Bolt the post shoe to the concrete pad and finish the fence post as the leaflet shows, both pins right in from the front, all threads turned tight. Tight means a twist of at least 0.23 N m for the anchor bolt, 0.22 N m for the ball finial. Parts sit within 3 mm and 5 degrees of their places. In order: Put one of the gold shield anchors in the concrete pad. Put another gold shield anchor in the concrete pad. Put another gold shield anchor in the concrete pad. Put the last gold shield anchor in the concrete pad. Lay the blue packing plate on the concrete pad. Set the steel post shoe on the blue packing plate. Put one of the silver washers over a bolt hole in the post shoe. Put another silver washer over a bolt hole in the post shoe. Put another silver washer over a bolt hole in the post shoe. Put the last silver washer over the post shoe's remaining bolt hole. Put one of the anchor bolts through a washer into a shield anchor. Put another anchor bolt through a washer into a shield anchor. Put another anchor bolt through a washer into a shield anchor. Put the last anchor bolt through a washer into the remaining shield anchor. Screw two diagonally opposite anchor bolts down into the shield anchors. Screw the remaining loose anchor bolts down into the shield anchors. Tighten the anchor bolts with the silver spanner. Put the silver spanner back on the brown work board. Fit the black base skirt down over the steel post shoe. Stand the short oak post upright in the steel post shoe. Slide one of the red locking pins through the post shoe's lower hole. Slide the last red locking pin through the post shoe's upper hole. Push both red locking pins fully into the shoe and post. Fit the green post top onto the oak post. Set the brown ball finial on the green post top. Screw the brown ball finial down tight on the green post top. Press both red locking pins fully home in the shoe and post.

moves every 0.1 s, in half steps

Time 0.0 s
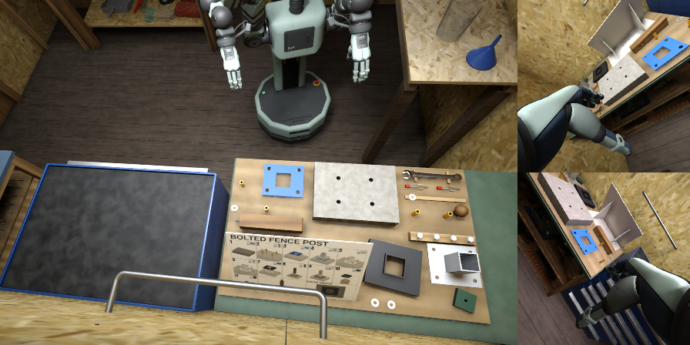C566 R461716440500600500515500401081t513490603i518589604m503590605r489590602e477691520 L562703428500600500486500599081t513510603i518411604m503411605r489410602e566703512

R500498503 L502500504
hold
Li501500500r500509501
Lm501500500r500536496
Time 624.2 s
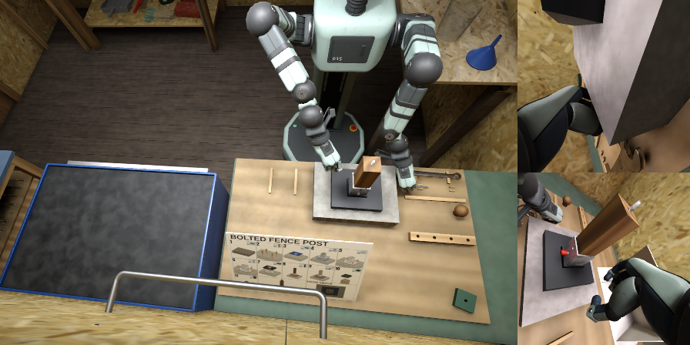C566 R536726351500600499555499417020t514517590i514562592m505536562r492534556e489646426 L618776347554584494509501600001t512471605i524453605m506463558r492466552e599671395

Lt505478491i493516492r500500498
Lt506486495i495506497
Lt504500500i501494503m500500501r500500501
Lt503507502i506489505
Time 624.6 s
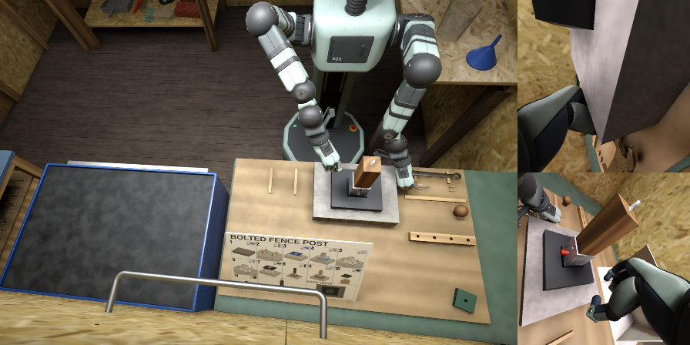C566 R536726351501600499555499416020t514517590i514562592m505536562r492534556e489646426 L617777348554584495510499600000t507465602i517465599m506463556r492466550e599671395

Li506488505
Lt503505501i505489504
Li504490503
Lt502505500i503486504m500500502r500500501
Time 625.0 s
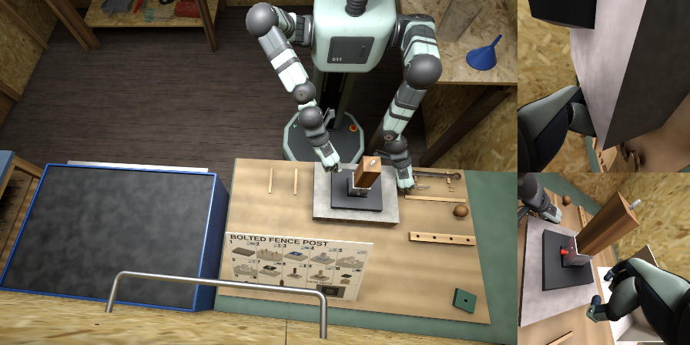C566 R536726351501600499555499416020t514517590i514562592m505536562r492534556e489646426 L617778347554584495510499600000t510472604i520460601m506463557r492466551e599671395

Lt501507500i498479505m500500504r500500503
Lt501506500i492476504m500500504r500500503
Lt501503500i489477503m500500503r500500503
L503502500i490482501
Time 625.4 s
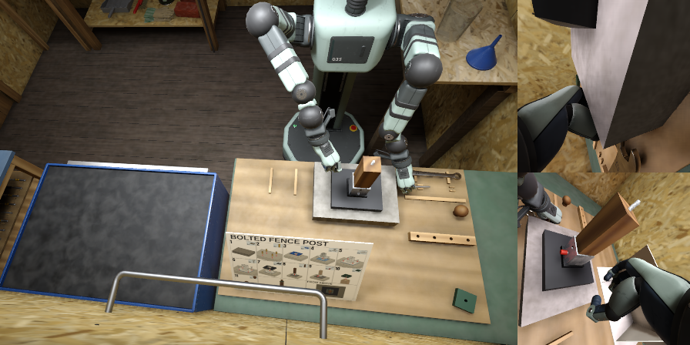C566 R536726351501600499555499416020t514517590i514562592m505536562r492534556e489646426 L617778347554584495510500600015t512478604i513439605m506463561r492466554e599671395

L503482500i492491499
L502462501i499504500m499500501
L500456503i501510500
L499462504i502511500m500500501
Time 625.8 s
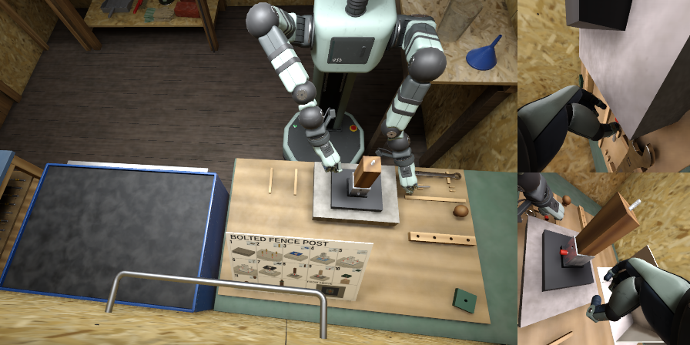C566 R536726351500600499555499417020t514517590i514562592m505536562r492534556e489646427 L618772347554584495510500600017t512479604i511435606m505464562r492466555e600666398

L499478502
Li501504499
hold
Li500501500
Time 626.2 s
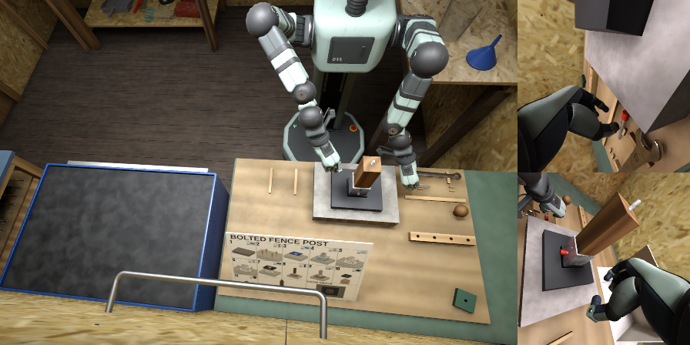C566 R536726351500600499555499416020t514517590i514562592m505536562r492534556e489646427 L617769347554584495510500600013t512479604i513443605m505464563r492466555e600664399

hold
hold
hold
hold
L507490501501496508500
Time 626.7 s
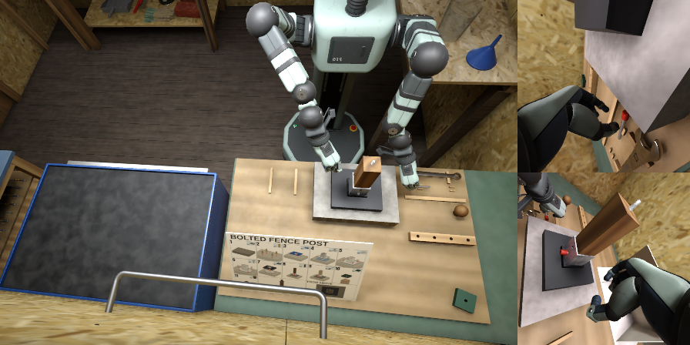C566 R536726351500600499555499417020t514517590i514562592m505536562r492534556e489646427 L618769347554584495510500600013t512478604i513443605m505464563r492466555e600664399

L513482498500492516500
L514494499501492514500
L510510501501494508500
hold
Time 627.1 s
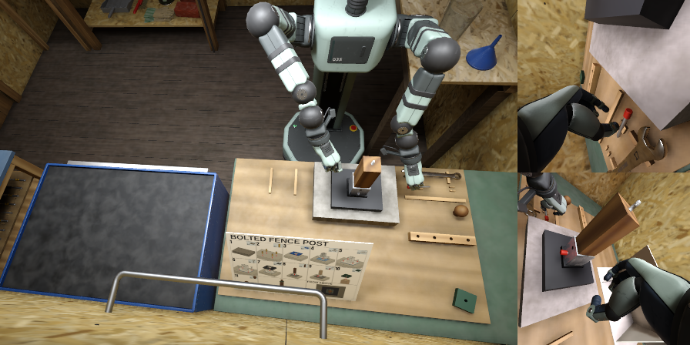C566 R537726351500600499555499417020t514517590i514562592m505536562r492534556e489646427 L620768347546589498505500600013t512478604i513443605m505464563r492466555e606661399

hold
hold
hold
hold
hold
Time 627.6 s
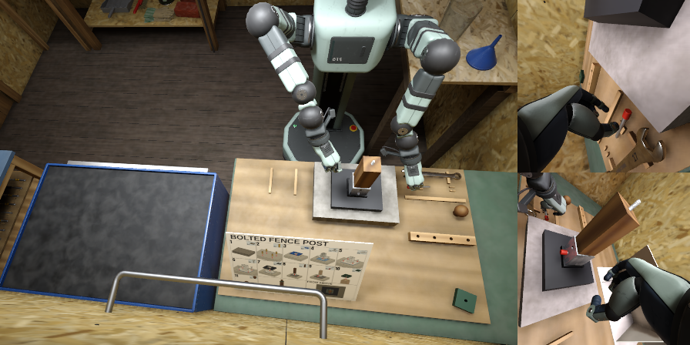C566 R536726351500600499555499416020t514517590i514562592m505536562r492534556e489646427 L620769347546589498504500600013t512478604i513443605m505464563r492466555e606662398

L500514503
L500528503500502503500
L500530503
L500528503500500500500
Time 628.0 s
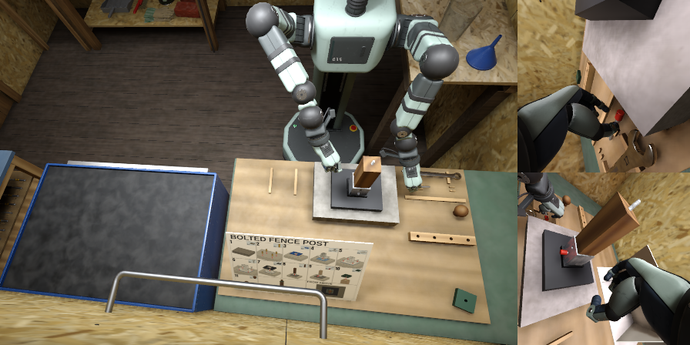C566 R536726351500600499555499416020t514517590i514562592m505536562r492534556e489646427 L620774347544590498505499600013t512478604i513443605m505464563r492466555e606665396

L500524503
L500518503
L500510503
hold
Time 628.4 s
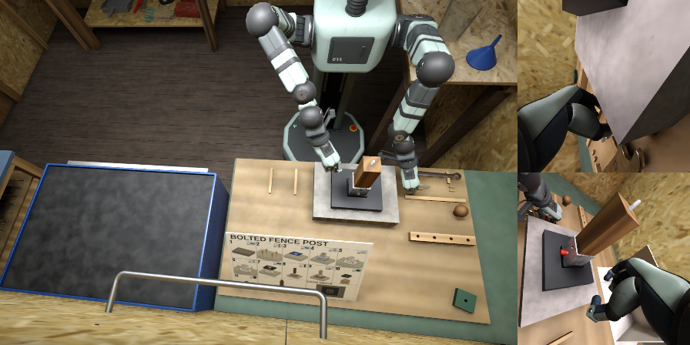C566 R536726351500600499555499416020t514517590i514562592m505536562r492534556e489646427 L620778347545589498505500600012t512478604i513443605m505464563r492466555e605669395

hold
Lt500499500i500502500
Lt500496500i500505500
hold
L500502503t500496500i501506500
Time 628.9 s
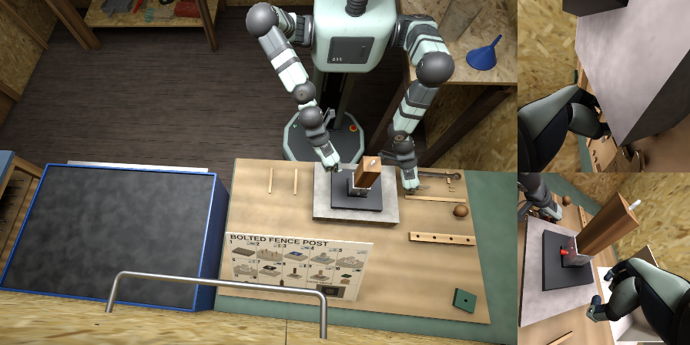C566 R536726351501600499555499416020t514517590i514562592m505536562r492534556e489646427 L619778347545589498505500600009t513476604i512445606m505464563r492466555e605669395

Lt500496500i501507500
Lt500496500i501507499
Lt500501500i501509499
Li501508499
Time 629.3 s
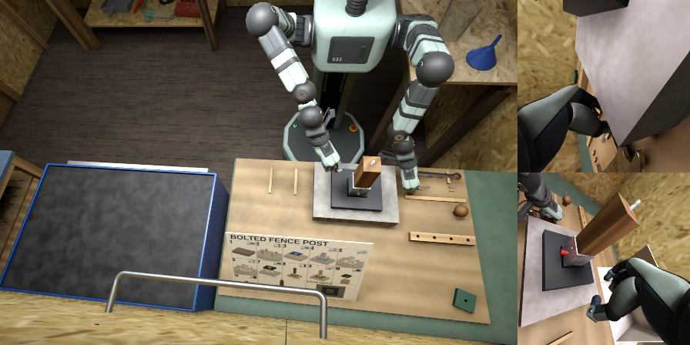C566 R536726351500600499555499416020t514517590i514562592m505536562r492534556e489646427 L619778347545589498505500600005t513474605i513450606m505463563r492466555e605669395

Lt500495499i501505499
Lt501486496i502511495m500500498r500500499
Lt502479493i503517492m500500497r500500497
Lt503479492i504519491
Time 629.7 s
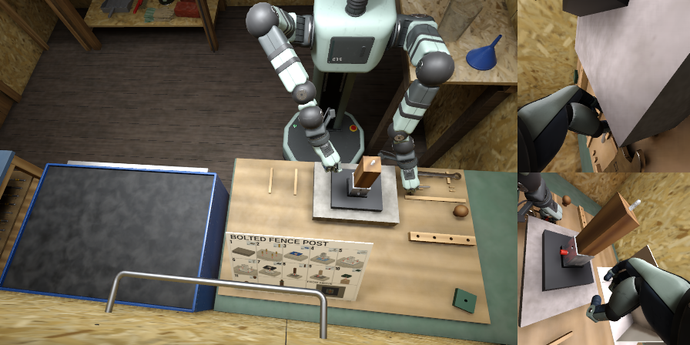C566 R536726351500600499555499416020t514517590i514562592m505536562r492534556e489646427 L620778346545589498505500600002t513472604i513451605m505463561r492466554e605669395

Lm500500497r500500498
Lr500500498
Lt502481493m500500497r500500498
Lr500500498
hold
L499500504m500500497r500500498
